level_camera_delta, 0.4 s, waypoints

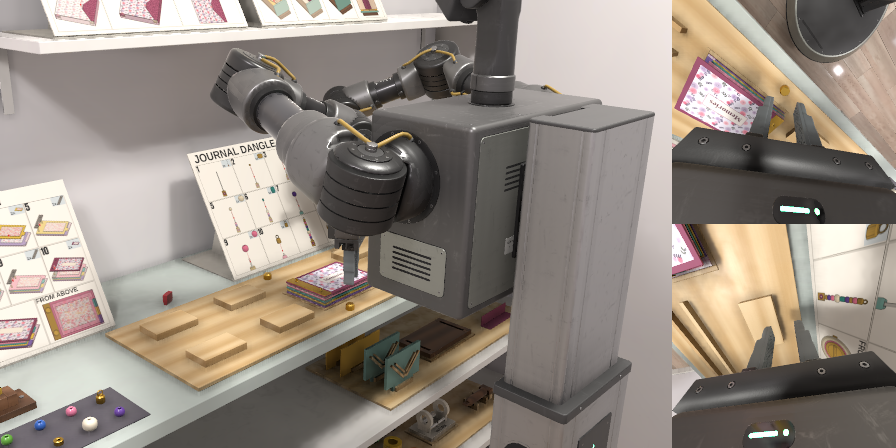R 13 563 1673, 0 100 0, -74 1 67, 29. L 38 563 1354, 0 100 0, -21 0 -98, 29. Base. Camera 1466, 0 32 95, 100 -1 0

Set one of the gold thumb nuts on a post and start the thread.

R500500500 L499556498500500500500 B500500500
